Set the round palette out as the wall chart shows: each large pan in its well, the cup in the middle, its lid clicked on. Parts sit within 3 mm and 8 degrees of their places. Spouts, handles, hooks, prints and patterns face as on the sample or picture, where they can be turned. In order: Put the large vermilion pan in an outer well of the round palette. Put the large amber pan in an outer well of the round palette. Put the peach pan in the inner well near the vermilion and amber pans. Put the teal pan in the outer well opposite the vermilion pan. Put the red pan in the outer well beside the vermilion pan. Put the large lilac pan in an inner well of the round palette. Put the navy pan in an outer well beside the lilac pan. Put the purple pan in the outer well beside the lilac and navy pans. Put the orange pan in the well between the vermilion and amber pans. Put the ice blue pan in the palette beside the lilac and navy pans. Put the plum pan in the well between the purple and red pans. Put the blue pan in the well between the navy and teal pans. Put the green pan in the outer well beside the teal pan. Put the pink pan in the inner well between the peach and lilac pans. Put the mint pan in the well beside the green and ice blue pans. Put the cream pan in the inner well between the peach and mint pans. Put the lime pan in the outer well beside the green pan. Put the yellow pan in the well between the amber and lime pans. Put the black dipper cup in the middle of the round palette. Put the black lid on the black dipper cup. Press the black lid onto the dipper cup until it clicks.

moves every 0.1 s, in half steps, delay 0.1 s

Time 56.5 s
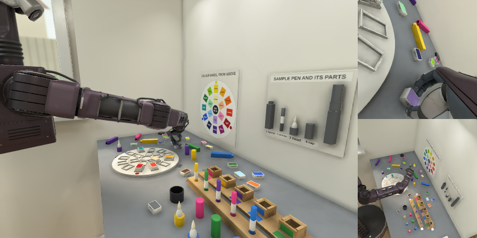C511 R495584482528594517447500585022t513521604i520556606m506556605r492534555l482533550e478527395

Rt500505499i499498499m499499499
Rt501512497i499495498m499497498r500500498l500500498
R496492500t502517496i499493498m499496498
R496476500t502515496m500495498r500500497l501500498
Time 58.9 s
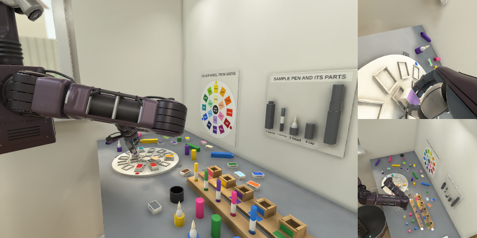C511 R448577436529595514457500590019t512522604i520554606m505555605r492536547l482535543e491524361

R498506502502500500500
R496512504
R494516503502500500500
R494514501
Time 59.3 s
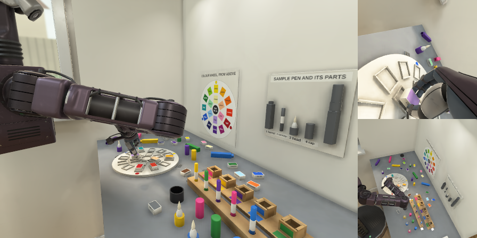C511 R448579436529595515457499590019t512522604i520554606m505555605r492536547l482535543e490525361

R496512500
R498510500
R498508500
R498506502t501511497i499494498m500495498
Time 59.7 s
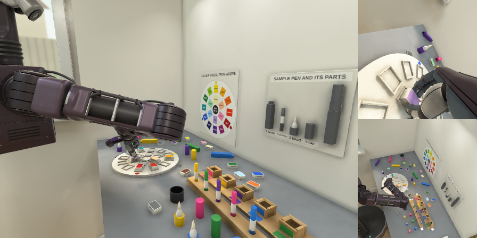C511 R447581436529595515457499590019t512522604i520554606m505555605r492536547l482535543e490527361

Rt500504499i500498499m500498499
R500502500t500499500i500501500m500501500
Rt500497500i500503500m500503500
R498502500t500495500i500505500m500505500
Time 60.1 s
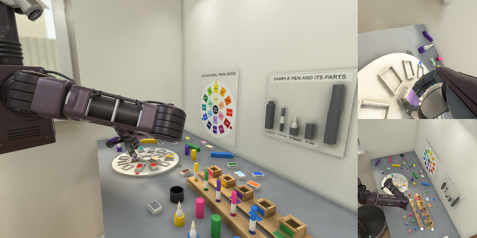C511 R447581436529595515457499590022t512521604i520556605m505556605r492536547l482535543e490527361

Rt500494500i500507500m500506500r500500503l501498502
Rt500497500i500505500m500504500r500499503l501498503
Ri500502500r500498506l500499504
R498492502t500501500r500499503l500500503
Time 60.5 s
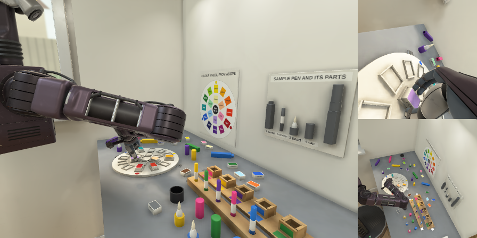C511 R447582436529595515457499590033t512516604i520562605m505561605r492535550l482533545e490527361

R500478502r500500503l500500502
R506464519500502502500t500499500i500502500m500502500r500500502
R518454548498506504500l500500501
R529458577495512508500r500500502l500500501e499464554
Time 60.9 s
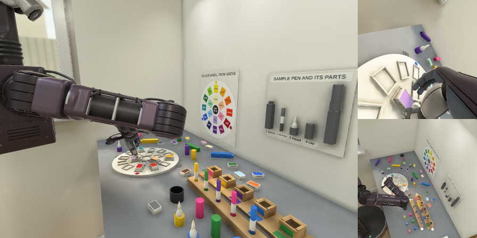C511 R449577439528595515458499591034t512516604i520563605m505562605r492534554l482533548e490525361

R535470596495516512500l500500501e494466566
R540482604495520514500r500500501l500500501
R542490606495520516500l500500501
R544496609495520516500
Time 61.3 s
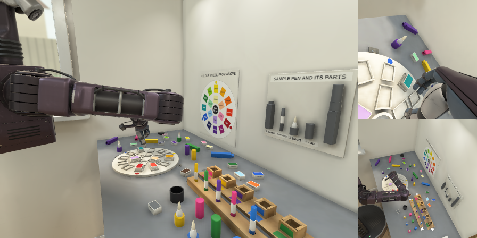C511 R457572460520598507470500595036t512515604i520564605m505563605r492534555l482533549e488518377

R544498609496520516500
R542500608498520516500l501500501
R542500606498522516500
R542504604498522516500
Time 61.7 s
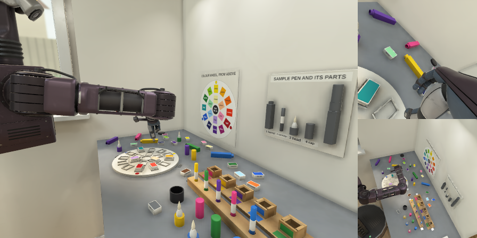C511 R466571481509600502483500599036t512515604i520564605m505563605r492534555l482533550e481519393

R541510600499520514500
R532516581499516512500
R519522552499512508500
R508522525
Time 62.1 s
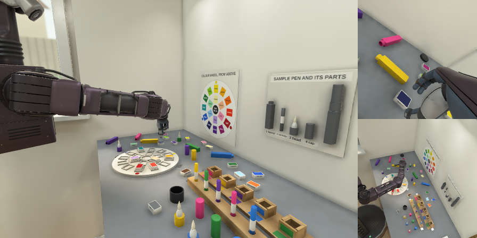C511 R472574497500600500495500600036t512515604i520564605m505563605r492534555l483533550e469522408

R503514508
hold
hold
hold
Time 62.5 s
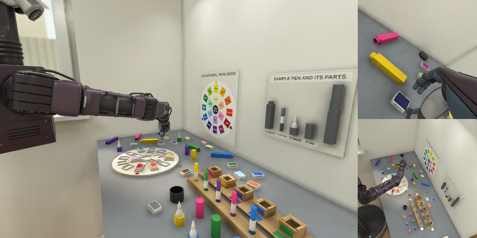C511 R473576498500600500496500600036t512515604i520564605m505563605r492534555l483533550e467523410

R496510500500502500500
R496520500
R494528501500502500500
R494530501
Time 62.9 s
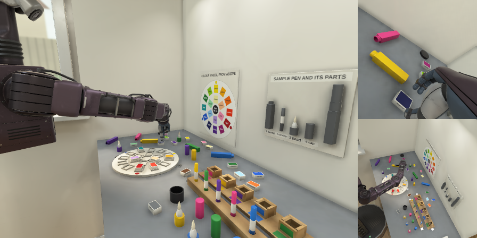C511 R472578498500600500496500600036t512515604i520564605m505563605r492534555l483533550e466524410

R496528502
R498524500t500505500i500494500m500495500
R498516500
R498510500i500494500m500495500
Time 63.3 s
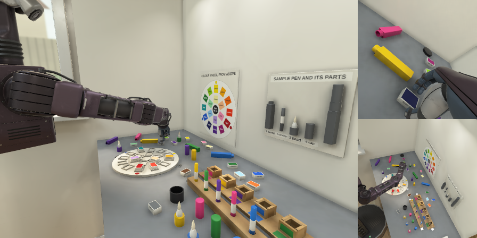C511 R472584498500600500497500600031t512518604i520561606m505561605r492534555l483533550e464527411

Rt500503500i500494500m500495500
Rt500503500i500494500m500495500
Rt500503500i500494500m500495500
Rt500499500i500499499m500495500
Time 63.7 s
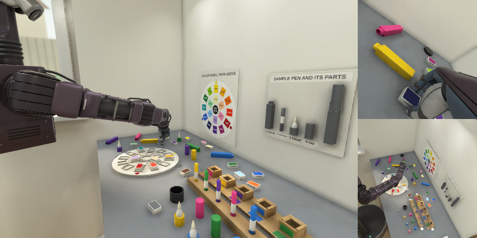C511 R472585499500600500497500600022t512520604i520554606m505555605r492534555l483533550e463528411

Rt501505499i500497499m500499499
R496492498t501512497i499495498m500497498r500500498l500500498
R496476498t502517495i499493498m500496497
R489458485500502500500t501515496m500494498r500500497e536470477
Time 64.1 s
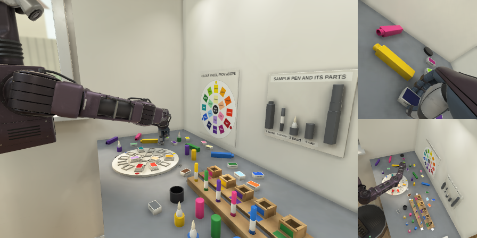C511 R472584498500600500497500600020t512521604i520554605m505554605r492534554l482533549e464528411

R473442463i499492498l500500498
R456442436500504500500i499491498m499493498r500500498
R444450416500504500500r499500498l501500498
R435464405500504500500
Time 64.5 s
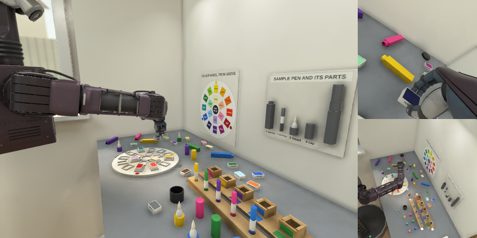C511 R465573488500600501499499600019t512522604i520553606m505554605r492534551l482533547e477519399

R433476401500504502500t502515496r500500498l500500498
R431486401500506502500
R431494401498506502500r500501498l500500498e527496448
R431498401498506500500
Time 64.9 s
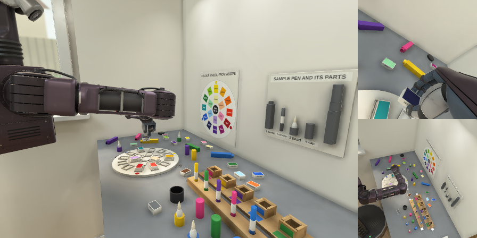C511 R454570471500600501502499600019t512522604i520553606m505554605r492534550l482533545e484518389

R429502401498506500500
R433510403r500501498l500501499
R436522410498504502500
R449530427500504500500
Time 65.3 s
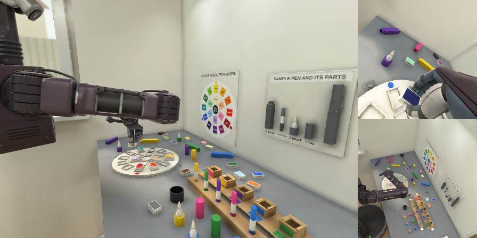C511 R441571452500600501506499600019t512522604i520553606m505554605r492535548l482534543e487520381

R466534455500504500500
R482526478
R493514493
hold
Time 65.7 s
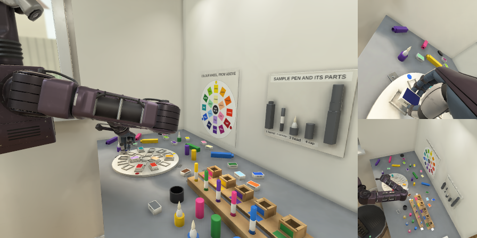C511 R435576444500600501508499600019t512522604i520553606m505554605r492536547l482534543e487527378

hold
hold
R498506502502502504500
R496514502503506508500e501508492
R496518502
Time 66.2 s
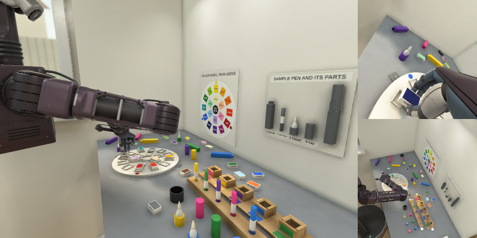C511 R435578444497600501510499600019t512522604i520553606m505554605r492536547l482534543e486528377

R496516502502504504500
R498512502
R498510500
R498508500
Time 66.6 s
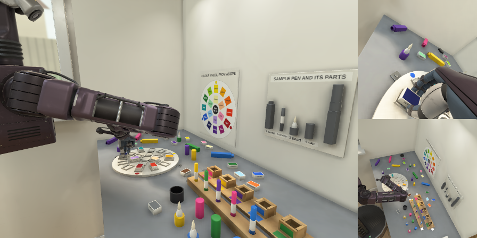C511 R435581444495600502511498599019t512522604i520553606m505554605r492536547l482534543e486530376

R498506500t502511498i499493498m500495498l500501500
R498504502t501504499i500498499m500498499
Rt500499500i500501500m500501500l500499500
Rt500497500i500504500m500504500l500499500
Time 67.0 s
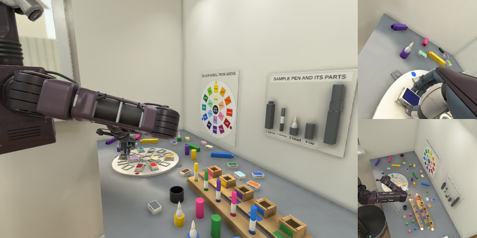C511 R435582444495600502511498599021t512520604i521554606m505554605r492536547l482535543e486530376

Rt500496500i500505500m500506500
Rt500492500i500511500m500509500r500500503l500500502
R498500500t500496500i500508500m500506500r500499503l501499503
Rr500498506l501499505
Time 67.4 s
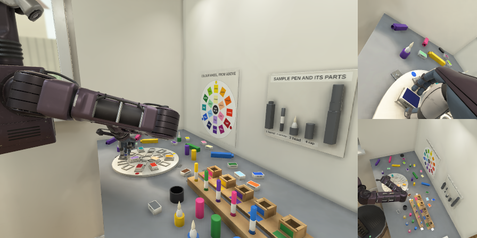C511 R435582444495600502511498599036t512514604i521563606m505563605r492535549l482534545e486530376

Ri499500499r500500504
R498492500r500500503l500500503
R500480502r500500502
R513464513500504500500r500499502l500500502
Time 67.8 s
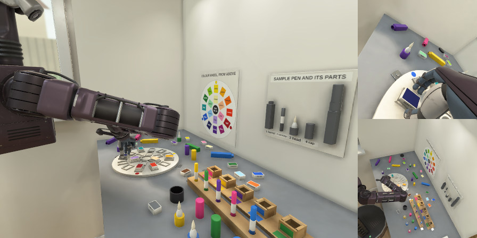C511 R435581444495600502511498599036t512514604i520563605m505563605r492535553l482533549e486530376

R533454533500512502500
R555456553500522504500
R570468567502530504500r500500501
R577482576502536504500e496482524
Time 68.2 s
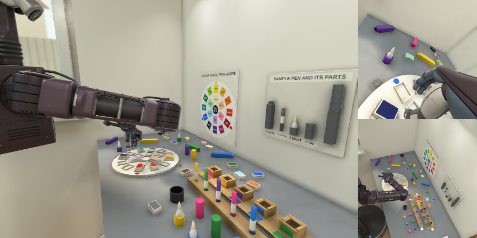C511 R445572453493600503524499597036t512514604i520563605m505563605r492534555l482533550e487524378

R581492578501538506500e491488529
R581496580501540506500e487496535
R581498578504540504500e482502540
R581500578504540504500e480502542
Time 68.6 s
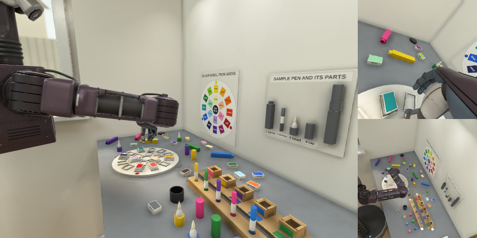C511 R461571469490599506549500587036t512514604i520563605m505563605r492534556l482533550e485523385

R583500578504540504500e475500550
R581500578504540504500e469500555
R579500578506540503500e462500563
R577502576506540503500
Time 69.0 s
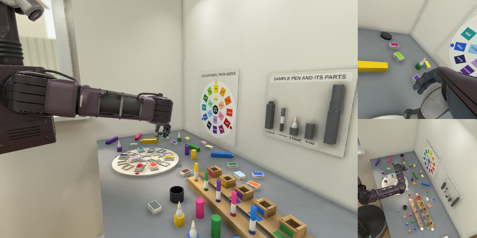C511 R477571484488599511570501571036t512514604i520563605m505563605r492534556l482533550e479523396

R575508573506536503500
R561514558504532500500
R539522538502524500500
R516520518502514498500
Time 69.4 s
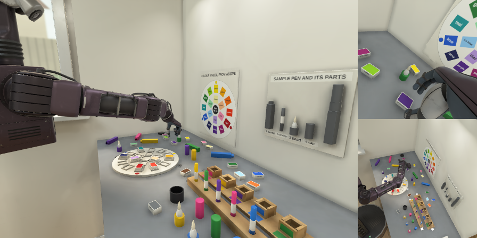C511 R490574496489598515584501554036t512514604i520563605m505563605r492534556l482533550e468523409

R505512507
hold
hold
hold
R496508502
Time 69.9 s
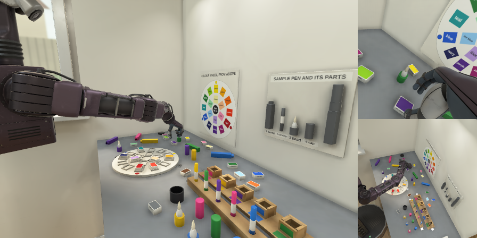C511 R491575497490598516585500552036t512514604i520563605m505563605r492534556l482533550e466524410

R494520501
R494528501
R496530502
R496528500
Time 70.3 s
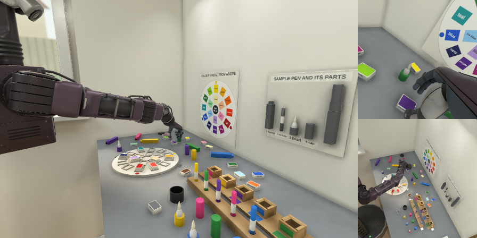C511 R490580497490598516585500552036t512514604i520563605m505563605r492534556l482533550e464527411

R496524500t500505500i500496500m500495500
R498516500
R498510500t500505500
Rt500504500i500496500m500495500
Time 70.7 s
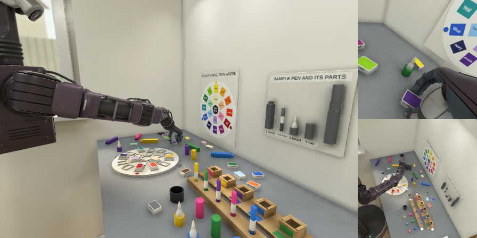C511 R490584497490598516585500552030t512518604i520561605m505560605r492534556l482533550e463528412

Rt500504500
Rt500504500i500497500m500495500
Rt500504500i500497500m500495500
Rt500499500i500497500m500501500
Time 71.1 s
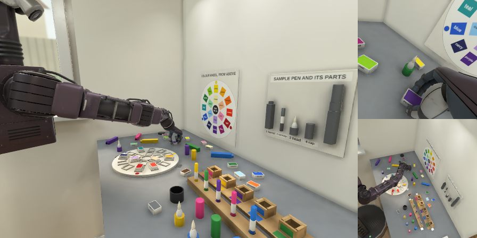C511 R490584497490598516585500552022t513521605i520557605m505555605r492534556l482533550e462529412

R496490498i500496501m500501500
R496474498t500505499i500501500m500497499
R487456487500494500500t501512497i500498499m500494498r500500498l500500498
R473444467500482500500t502517496i499496498m500492497l501500498e563476448
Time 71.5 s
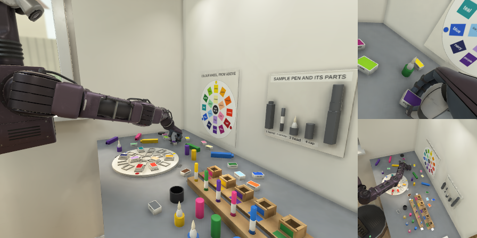C511 R490581497490598516585500553022t512521605i520556606m505555605r492534556l482533550e465527410

R459442448500472500500i499493498m500492497r500500497e577472427
R452454435500464500500m499491497l501500498
R446468433500458500500r500500498
R444476432500456502500r500500498l500500498
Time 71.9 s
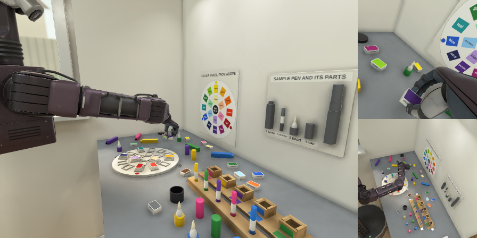C511 R482572487488598515573499568019t513523604i520555605m505554605r492534553l483533548e479523395

R442482430498456502500t500515496r500500498l500500498
R442488430498456502500
R440494430498456500500m500492497r500500498l500500498e528492438
R442496430500456500500e524494442
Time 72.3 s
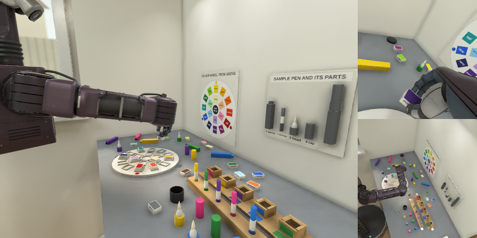C511 R471569474484598510550499586019t513523604i519555605m505554605r492534551l482533545e486522382

R442498430500456502500e522492442
R442500430500454502500r500501498l500501499
R440500430500454502500
R440500430498456500500
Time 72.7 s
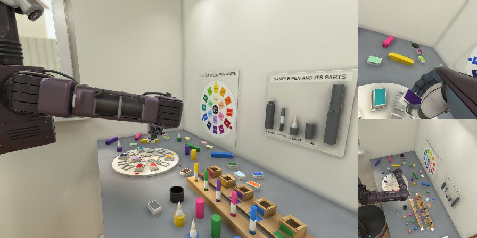C511 R462568461482598506527499596019t513523605i519555605m505554605r492534549l482533544e489521374

R440500430498456500500
R442500430498456500500r499501499l500501499
R442504432500456502500
R442510432500456502500e505492466
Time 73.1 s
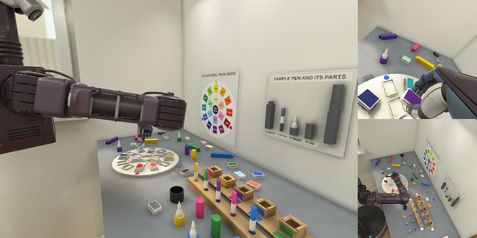C511 R449568446482598499494500600019t513523605i519555605m505554605r492535547l482534543e491521363

R444518434500456500500
R448528439498458500500
R458534452498464500500
R475532471500474502500
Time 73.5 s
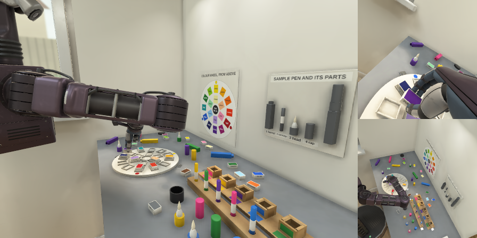C511 R440572435482598495469500595019t513523605i519555605m505554605r491535547l482535543e491521359

R487522487500484502500
R494512495
hold
hold
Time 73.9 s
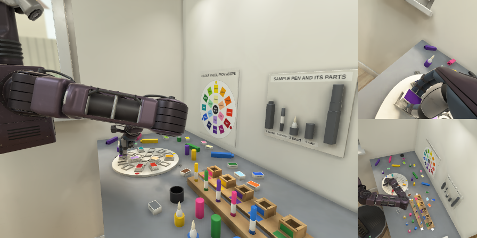C511 R437577430482598492457499590019t513523605i519555605m505554605r491535547l482535543e491523358

hold
R496502502504498496500
R492504501509494493500
R492506501511494491500
R494508499511494493500
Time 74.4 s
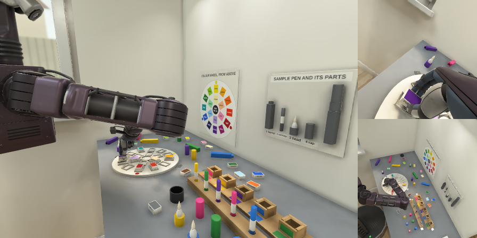C511 R437577431484599494455498589019t513523605i519555605m505554605r491535547l482535543e491523358

R496510500507496495500
R496512500
R496512502
R498512502
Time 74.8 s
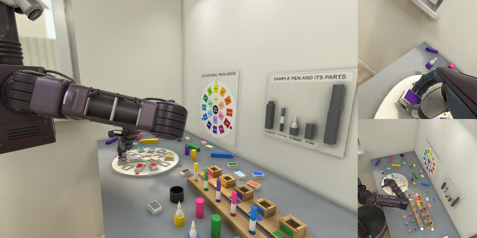C511 R436579431488599499453495588019t513523605i519555605m505554605r491535547l482535543e491525358

R500508500
R500506500t499511497i500495499m500494498r500501500
Rt500504499i500498499m500498499
R498502500t500499500i500501500m500501500r500499500
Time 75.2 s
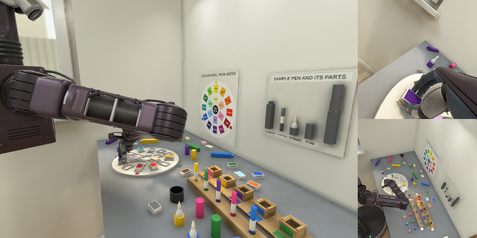C511 R436581431488599499453495588020t512523604i520555605m505555606r491536547l482535543e490526358

Rt500497500i500503500m500503500r500499500
Rt500495500i500505500m500505500
Rt500492500i500508500m500509500r500500503l500500502
R498500502t500495500i500505500m500507500r500499503l500499502
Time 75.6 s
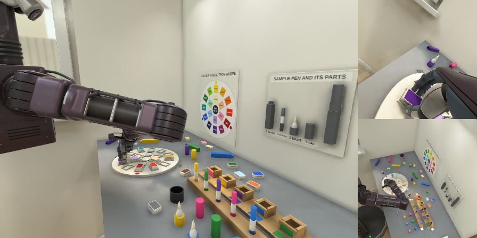C511 R436581431488599499453496588028t512519605i520559605m505559606r492535547l482535543e490526358

Rm500503500r500499506l501498505
Rl500499503
R498492500r500500502
R500478498r500500502l500500501
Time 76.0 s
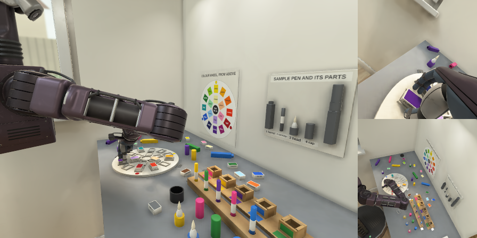C511 R436581431488599499453496588036t512515605i520563605m505564606r492534553l482533547e490526358

R517460494500504500500l500500501
R542446484500510500500
R569446474500520498500r500500501l500500501
R588456466500528498500r500500501l501500501
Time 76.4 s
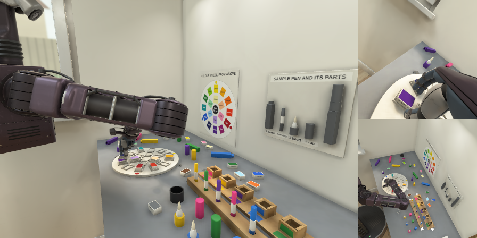C511 R442573429488599499457495590036t512515605i520563605m505564606r492534554l481533548e492520350

R598470461500532496500
R604482460498534496500l501500501
R606492462498536496500
R606498462498536498500
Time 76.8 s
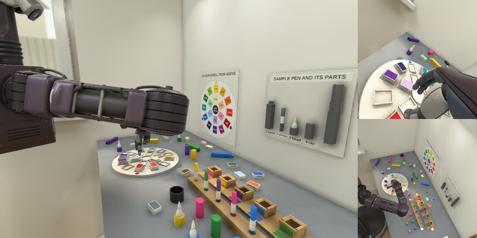C511 R461568421490600502477496597036t512515605i520563605m505564606r492534555l482533549e490515333

R606500462498536498500
R608500460498536496500
R606500460498536496500
R606500460498536496500
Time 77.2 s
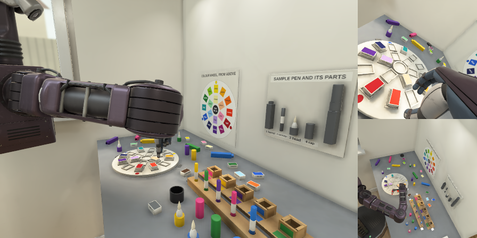C511 R483568413493600503502497600036t512515605i520563605m505564606r492534555l482533550e486513323

R606498462498536496500
R606498462498536496500
R606500462498536496500
R606500462498536498500
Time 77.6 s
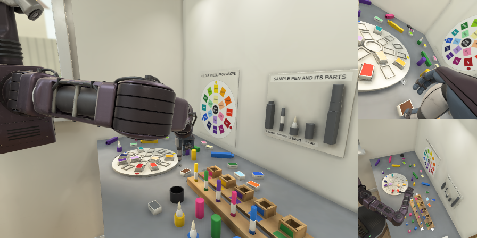C511 R504568405495600504526498596036t512515605i520563605m505564606r492534555l482533550e484512318

R606500462498534498500
R608500460496536498500e505494507
R606500462496536496500e507494513
R606498462496536496500
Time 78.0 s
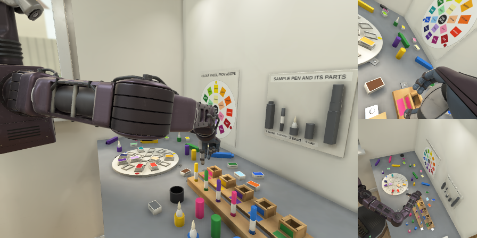C511 R526568397497600503548499587036t512515605i520563605m505564606r492534555l482533550e484511319

R604500462496536498500
R606504462496536498500
R604514466496536498500
R596526467496534498500
